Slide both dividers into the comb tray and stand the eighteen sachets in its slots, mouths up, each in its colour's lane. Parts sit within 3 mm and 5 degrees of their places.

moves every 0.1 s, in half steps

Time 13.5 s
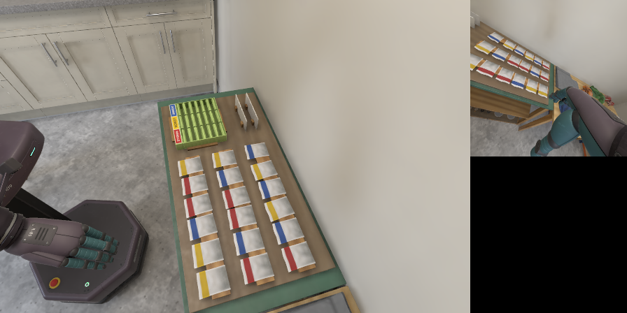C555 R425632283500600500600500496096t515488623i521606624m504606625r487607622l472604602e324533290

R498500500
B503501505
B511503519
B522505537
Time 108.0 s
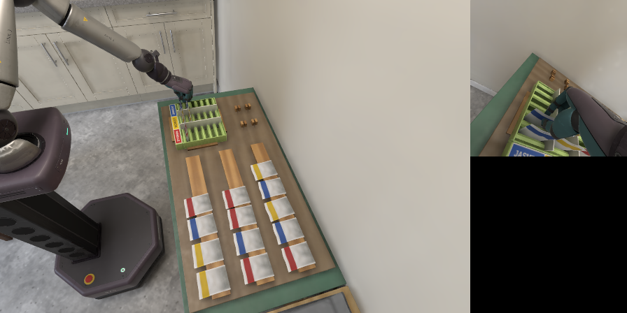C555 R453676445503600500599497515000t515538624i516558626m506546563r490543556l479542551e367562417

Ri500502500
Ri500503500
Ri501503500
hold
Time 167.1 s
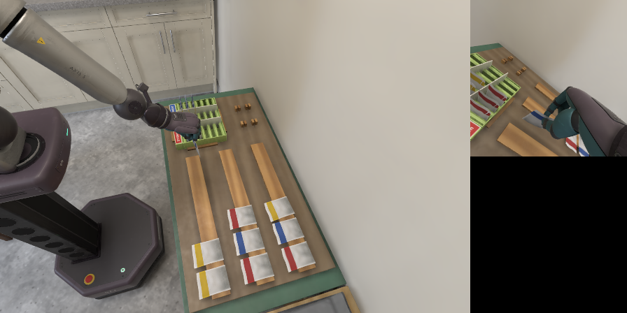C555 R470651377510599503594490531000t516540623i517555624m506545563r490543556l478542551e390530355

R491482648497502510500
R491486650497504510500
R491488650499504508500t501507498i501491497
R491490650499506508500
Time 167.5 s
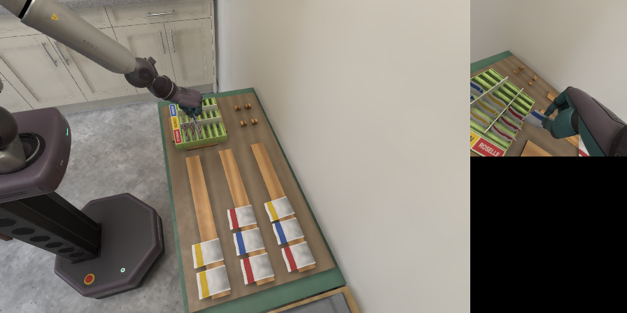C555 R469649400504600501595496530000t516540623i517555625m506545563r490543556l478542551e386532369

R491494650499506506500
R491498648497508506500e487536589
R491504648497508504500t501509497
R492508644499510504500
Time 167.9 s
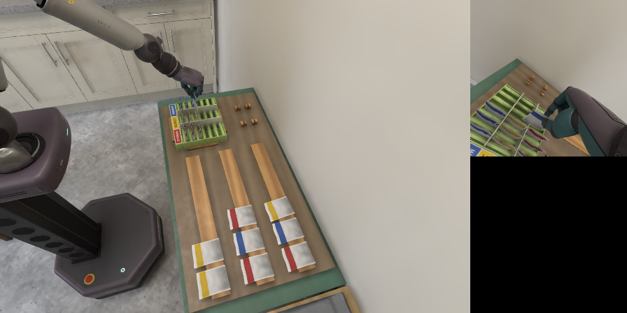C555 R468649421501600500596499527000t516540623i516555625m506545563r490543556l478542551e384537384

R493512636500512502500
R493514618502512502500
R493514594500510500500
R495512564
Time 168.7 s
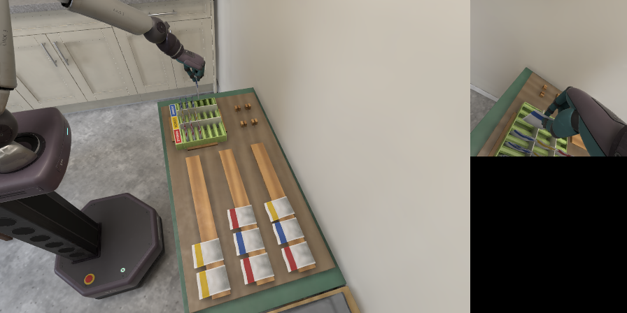C555 R466652449499600500598501518000t516540623i516555625m506545563r490543556l478542551e382547399

R498498498500500500500
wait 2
R499516496503500494500
R497538493503502490500
R495564493503502490500
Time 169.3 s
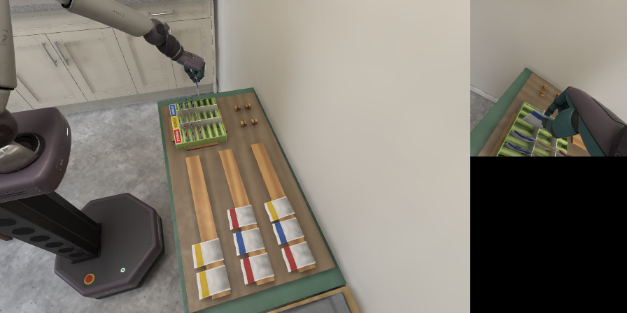C555 R466654449501600500598499518000t516540623i516555625m506545563r490543556l478542551e381548401

R497578495
R499584496
R499582496
R499572496t502508498
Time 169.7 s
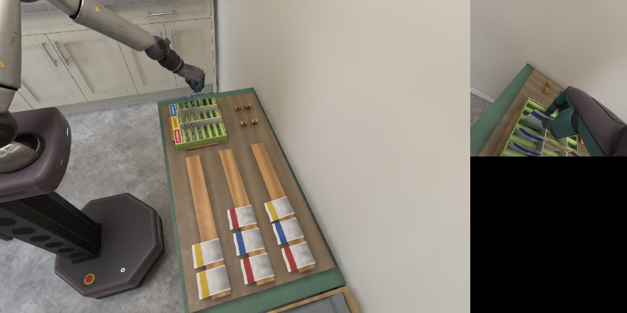C555 R466665449503600501598496518000t516540623i516555625m506545563r490543556l478542551e380556409

R498560498
R498544498
R498528498
R498514498
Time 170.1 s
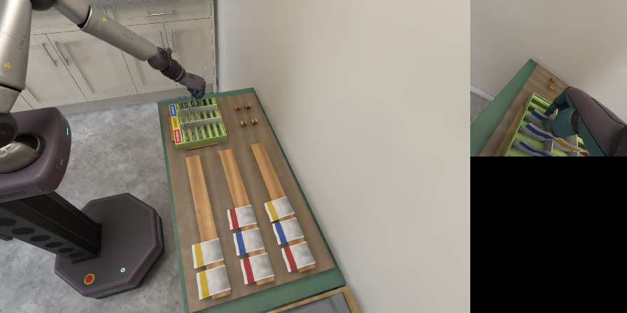C555 R466675449504600501598496518000t516541624i516555625m506545563r490543556l478542551e381562413

hold
hold
hold
hold
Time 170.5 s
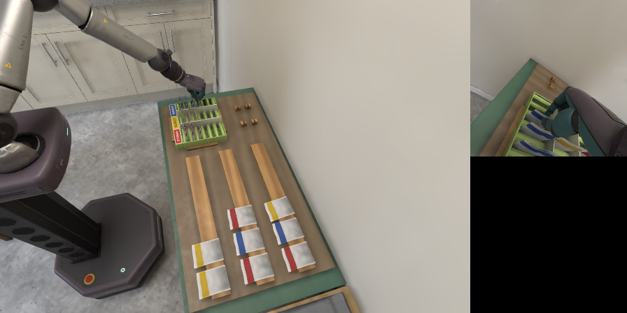C555 R466676449504600501598496518000t516541624i516555625m506545563r490543556l478542551e381563414

hold
R501498496
R501498494
hold
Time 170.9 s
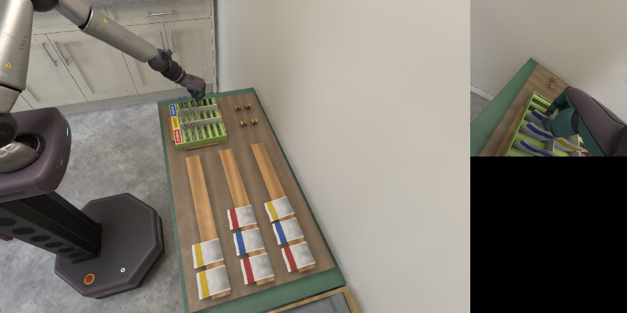C555 R466676449504600501598496518000t516541624i516555625m506545563r490543556l478542551e381563414

hold
R498498498
hold
hold
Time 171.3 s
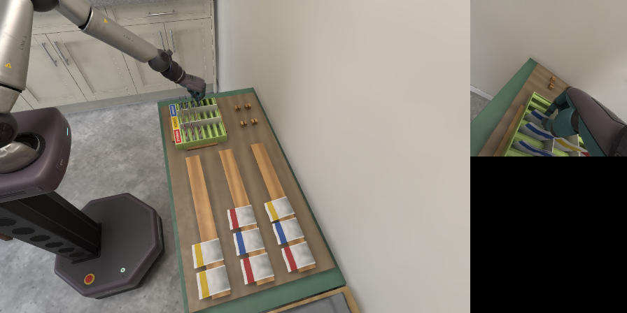C555 R466676448504600501598496518000t516541624i516555625m506545563r490543556l478542551e381563414

Rt501500500i500502500l501500500
Rt501500500
Rt500501500i500502500
Ri500502500
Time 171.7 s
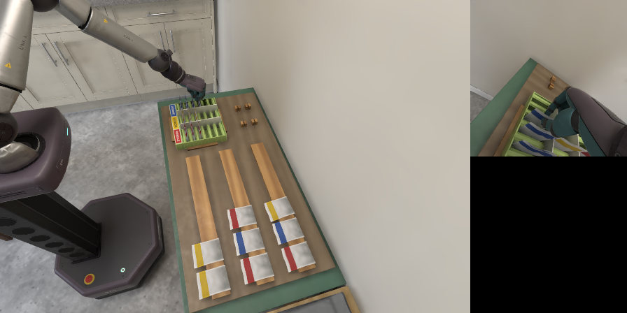C555 R466676448504600501598496518000t516540624i516557625m506545563r490543556l478542551e381563414

Rt500501500i500502500
Ri499502500
Ri499502500
Ri499502500
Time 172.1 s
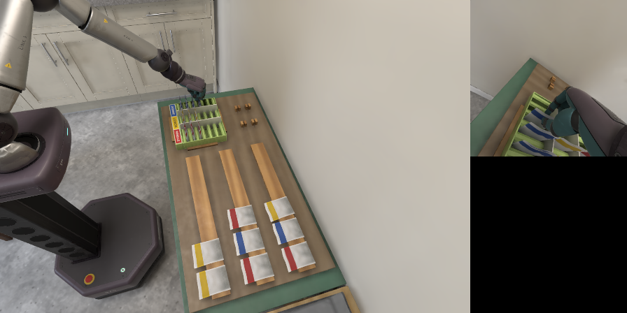C555 R466676448504600501598496518000t516541624i516560625m506545563r490543556l478542551e381563414

Ri500502500
Ri501503500
hold
Ri501503500
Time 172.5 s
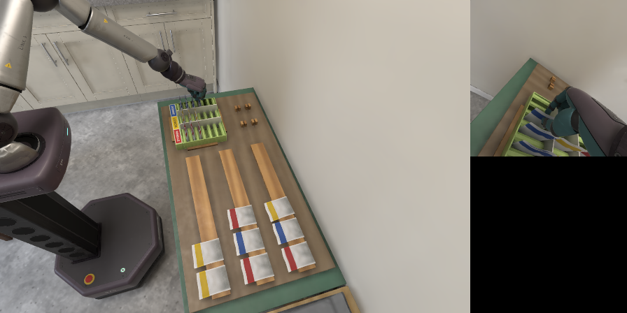C555 R466676448504600501598496518000t516541624i516563625m506545563r490543556l478542551e381563414

Ri501503500
hold
R498490498i501502500
R498474498i502503500
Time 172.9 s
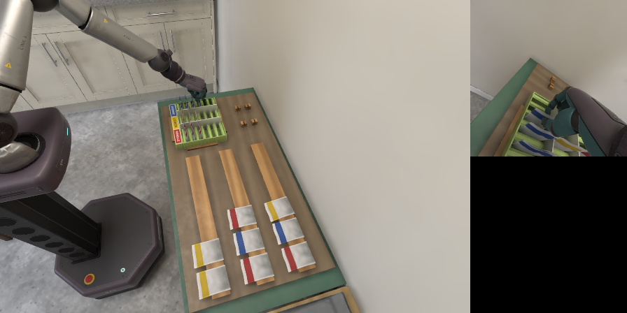C555 R466676448504600501598496518000t516541624i517566625m506545563r490543556l478542551e381563414

R499448494
R502420488i502503500
R507412465500494500500i502503500
R517422426500486500500
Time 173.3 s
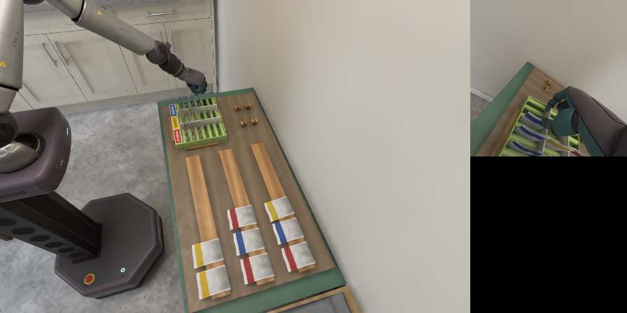C555 R466668448504600501598496518001t516541624i519569625m506545563r490543556l478542551e381555408

R526446389500480500500
R531468365500476500500
R532484357502476498500
R533492353503478496500
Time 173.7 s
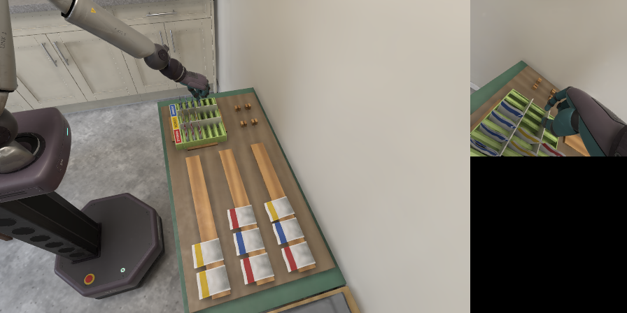C555 R471660431504600501596496528002t516541624i521571625m506545563r490543556l478542551e389544392

R531498353503482492500
R531502351504484488500e551480410
R531504353506488487500e545488424
R531506351506490485500e544496432
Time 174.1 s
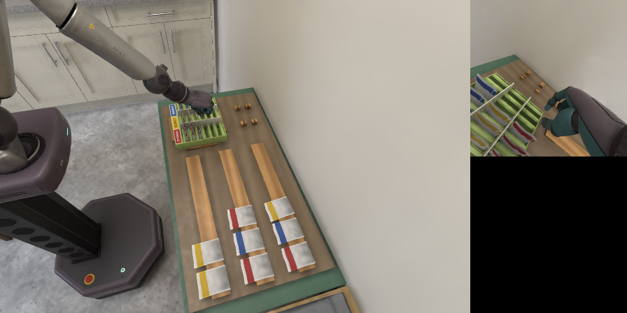C555 R477660405509600504592490538002t516541624i521571625m506545563r490543556l478542551e397540377

R531508353508492485500e545504438
R529512351508494483500
R529512351509496481500
R529512351509496481500
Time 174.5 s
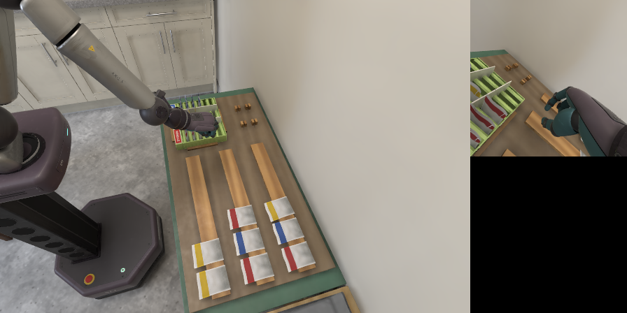C555 R483662382517598509589480541002t516541624i521571625m506545563r490543556l478542551e404541368

R529514351509498479500
R529518351511498479500
R529522351511500477500
R529526353512502475500
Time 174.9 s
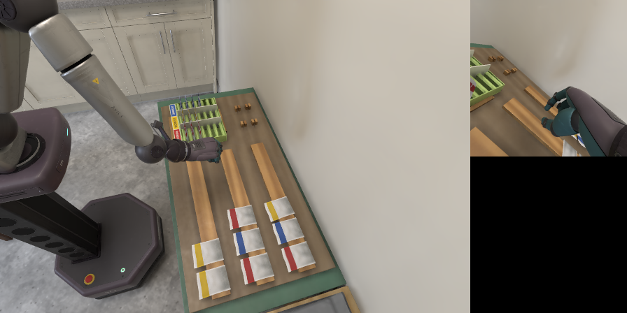C555 R488664359528595514586468541002t516541624i521571625m506545563r490543556l478542551e414547357

R529532355512506471500e577572426
R528540359512508469500
R525552364513512465500
R524566370513518464500
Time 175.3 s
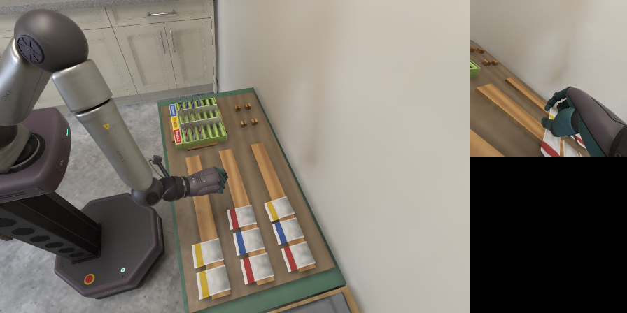C555 R494670337543588519581453535002t516541624i521571625m506545563r490543556l478542551e426559345

R518576387514522462500
R515578411511524463500
R509568439508522469500
R504554460507518477500
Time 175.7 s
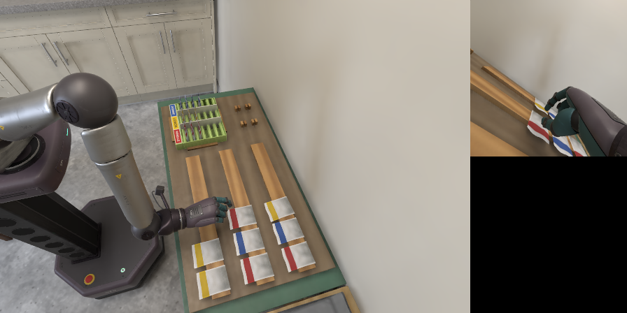C555 R497680322560578519574437524002t516541624i521571625m506545563r490543556l478542551e436578331

R501534478504514486500
R499518490503508492500
hold
hold
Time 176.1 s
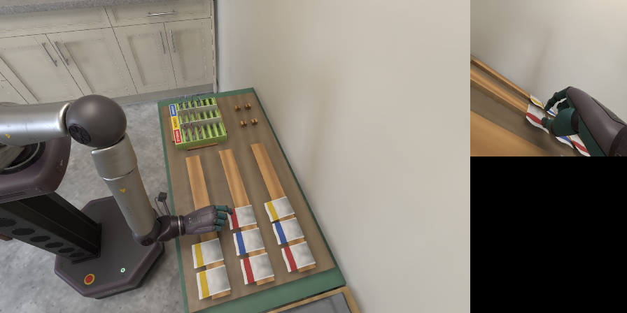C555 R498686318567572516570431516002t516541624i521571625m506545563r490543556l478542551e437585328

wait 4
R498498502
R497498504
hold
hold
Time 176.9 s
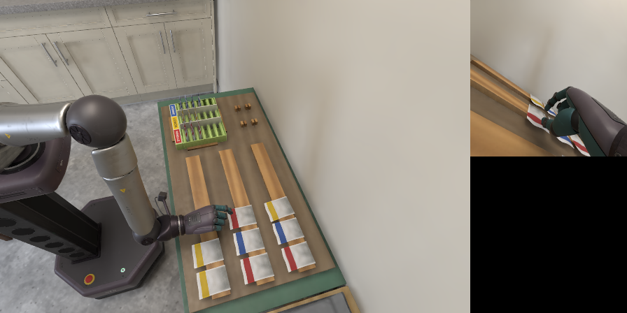C555 R498686319567572516570431516002t516541624i521571625m506545563r490543556l478542551e437585328

hold
R498500500
hold
R500504500t499486500i495496500m500499511r500498510l501497509
R506512501498500500500
R510522501
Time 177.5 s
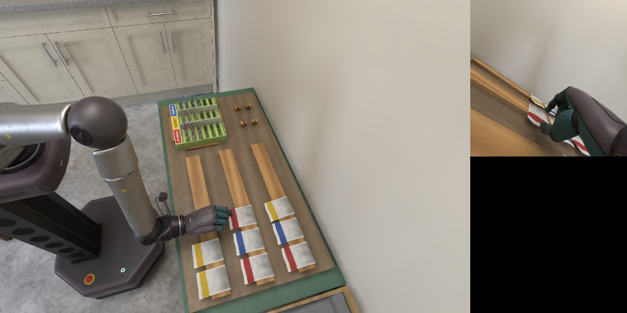C555 R498687319567572516570431517011t515530624i516568625m506543572r490540565l479539559e438585328

R514528504i498498500r500500502l500500502
R516528504m500500501r500500501
R518522505
R522512505
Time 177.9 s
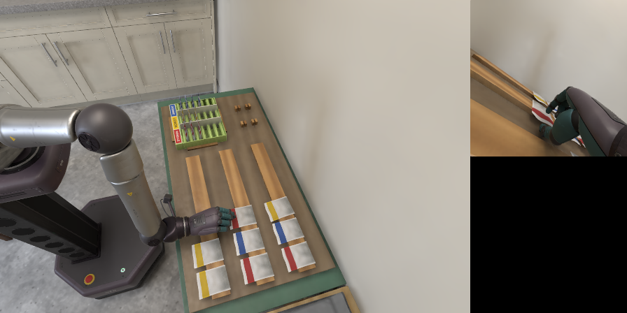C555 R501691319567572516570431517013t515527624i515567625m506543574r490541566l479539559e439589328

R523506507
R521502507
hold
hold
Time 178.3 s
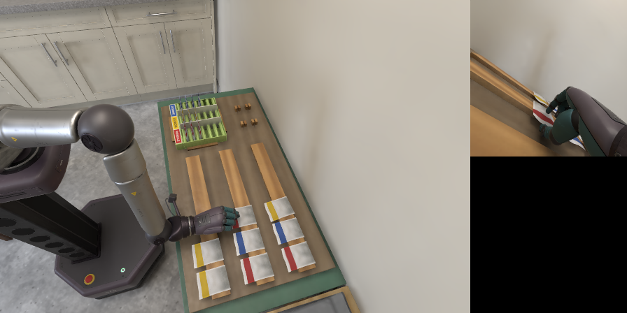C555 R504692320567572516570431517012t515528624i515567625m506543574r490541566l479539559e439591328

hold
R500498500t500499501
hold
Rt500503501i500496500
R500494500t500505500
R500490500t500505500i500496500
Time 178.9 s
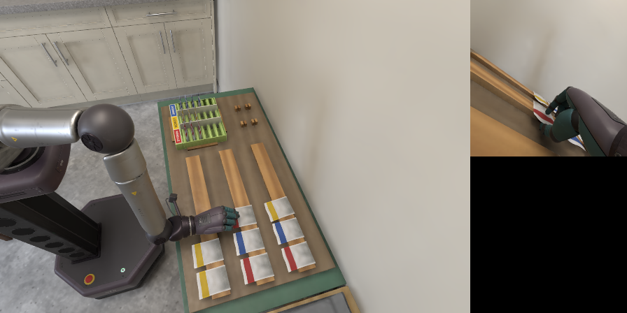C555 R505692320567572516570431517008t515531625i515564625m506543574r490541566l479539559e439591329

R498484500t500506500i501495500
R498484500t500505500
R498484500t500505500i501495500
R500484500t500502499i500498499
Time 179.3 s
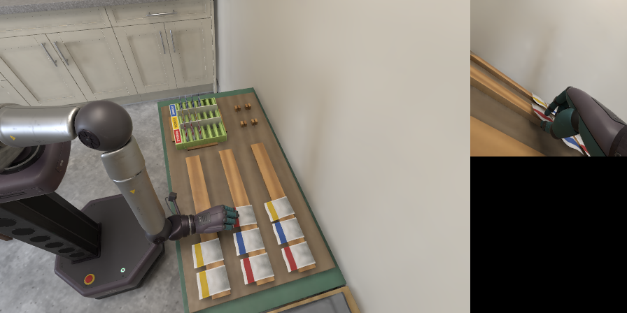C555 R505689320567572516570431517002t515535625i516561626m506544574r490541566l479539559e439589329

R500484502t500505498i500494498m500500499r500500499l500500499
R500484502t500509497i501491497m500500497r500500497l500500497
R500484502t501510497i502490497l501500497
R500484500t501509497m500500497r500500497
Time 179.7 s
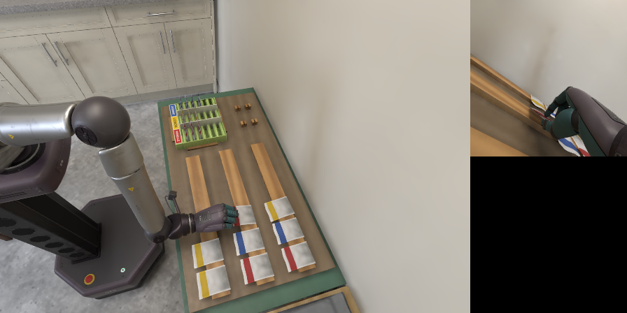C555 R505687320568572516570431517000t515538624i516557625m507544572r490540564l479539557e438586329

R502478502m500500497r500500497l501501497
R503466505500500502500i501491497m500500497
R504444515499502506500m500500497r500500497
R500420526498502514500m500500497r500501497l500500498
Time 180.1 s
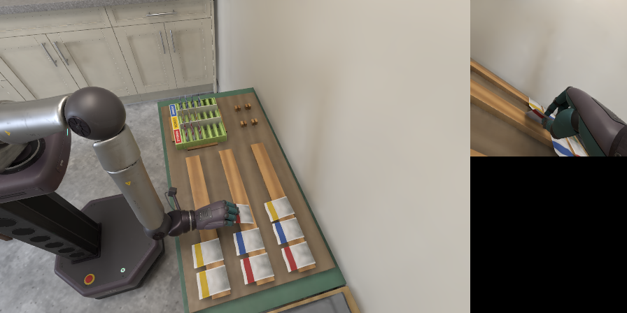C555 R506681321566573515571432517000t516540623i516556624m507544568r490540560l479540554e437582331

R492400541495502522500
R482388556492502529500m500500497r500501497l500501498e433358573
R473392575492502531500e418358581
R467404592494502531500e410370582
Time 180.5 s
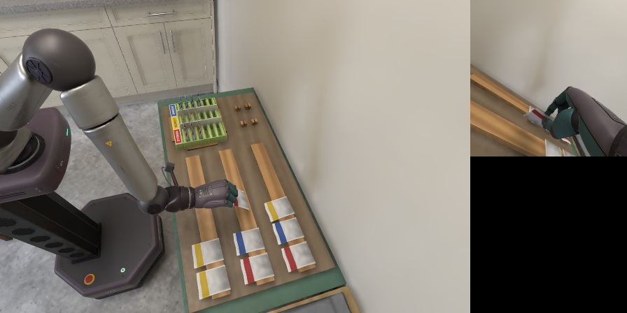C555 R503665330555583512581444518000t516540623i516556624m507544565r490541557l479541552e428561340

R461420608494502529500m500501498r500501499l500501499
R459434615494502525500
R459446621495500523500
R458456625495500520500
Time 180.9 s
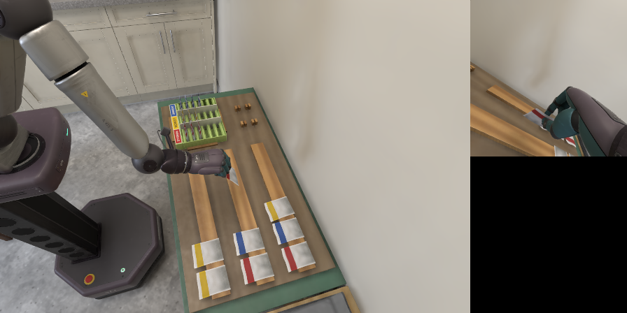C555 R497656346544589509587455519000t516540623i516556624m507545563r490542557l478542551e414545352

R458464627497500518500
R457468629498500516500
R459472630498502516500
R459476632495502518500
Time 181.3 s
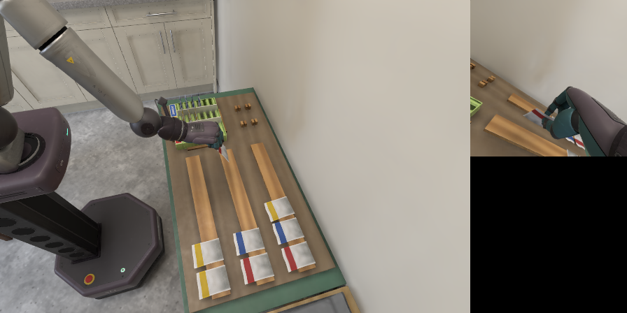C555 R491651366535593507591464519000t516540623i516556624m507545563r490542557l478542551e402538361

R459482632495502522500
R459486634495500523500
R459494632494502527500
R459500632494502529500
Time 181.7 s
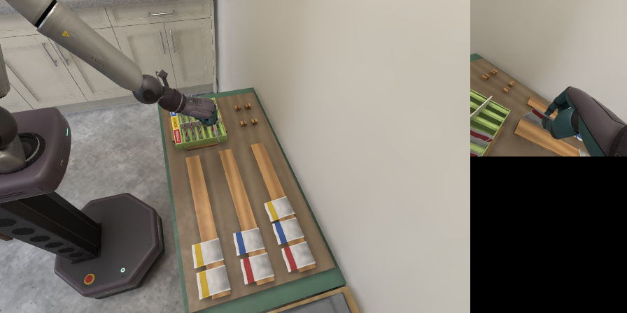C555 R483649390522598504596478519000t516541623i516556624m507545563r490542557l478542551e392536372

R462508626496502532500
R465514616495502534500
R473516593496502530500
R480514568495502523500
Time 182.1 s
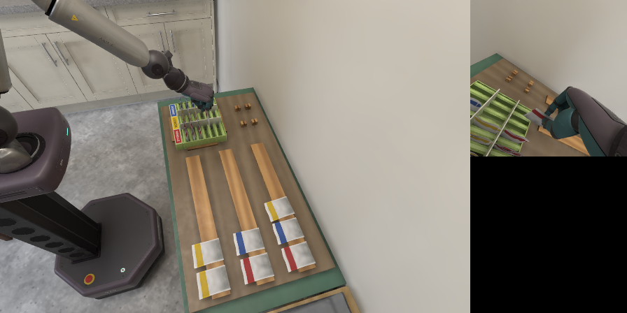C555 R478651408505600501598495518000t516541623i516556624m507545563r490542557l478542551e388538383

R488510541496500516500
R493504519
hold
hold
hold
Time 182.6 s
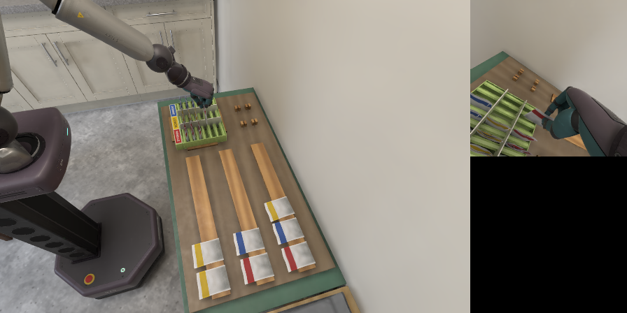C555 R476652412500600499598501518000t516541623i516556624m507545563r490542557l478542551e388540386

hold
hold
hold
R499498494
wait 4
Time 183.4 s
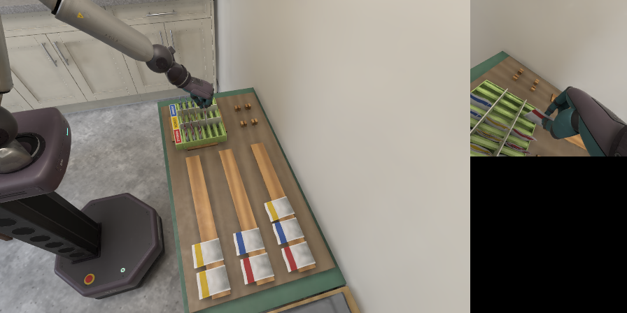C555 R477652411500600499598501518000t516541623i516556624m507545563r490542557l478542551e388540386

R498520500500496502500
R498542500497490506500t501505499i501491497r500501499
R498568498
R498580498
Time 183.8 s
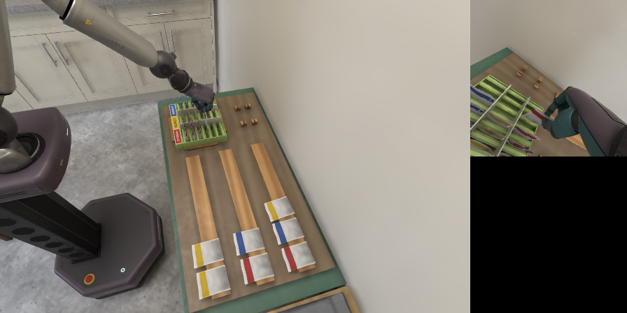C555 R476659411497600498597503522000t516540623i516555624m507545563r490543556l478542551e392542386

R498586498t502507498
R498582498
R498572498
R498560498
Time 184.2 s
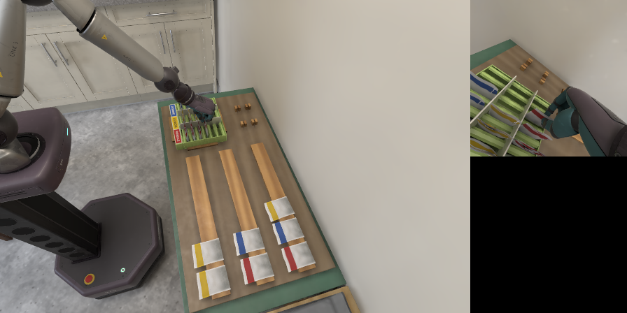C555 R476671411497600498597504523000t516540624i516555624m507545563r490543556l478542551e399549390

R498544498
R498528500
R498514498
hold
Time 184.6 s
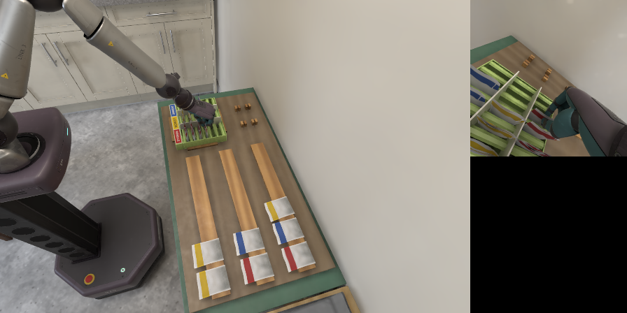C555 R476677412497600498597503523000t516540624i516555624m507545563r490543556l478542551e401552392

hold
R498500498
hold
hold
Rt500501500i500502500l501500500
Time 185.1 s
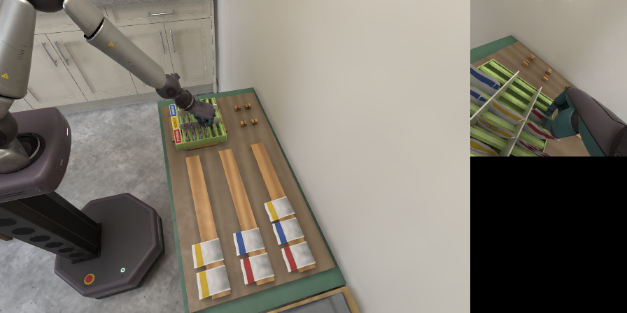C555 R476677411497600498597503523000t516540624i516555624m507545563r490543556l478542551e402552392

Rt500501500
Rt500501500i500502500
Ri499502500
Ri499502500
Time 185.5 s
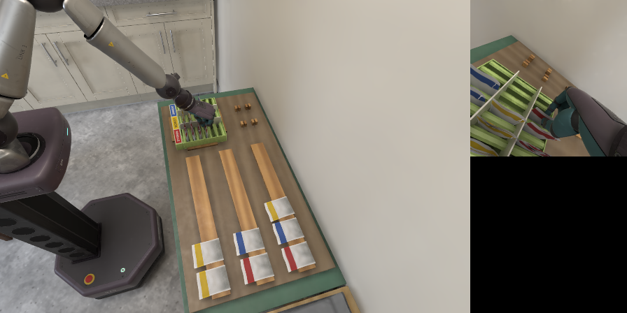C555 R476677411497600498597503523000t516540624i516559625m507545563r490543556l479542551e402552392

Ri499502500
Rt500500499i500502500
Rt500499500i500502500
Rt500499500i500502500
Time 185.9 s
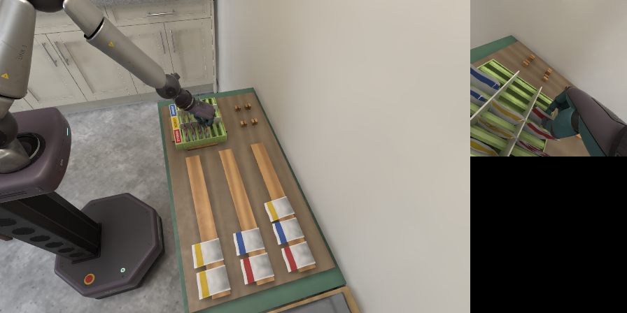C555 R476677411497600498597503523000t516540623i516561625m507545563r490543556l479542551e402552392

Ri501503500
hold
Ri501503500
Ri501503500
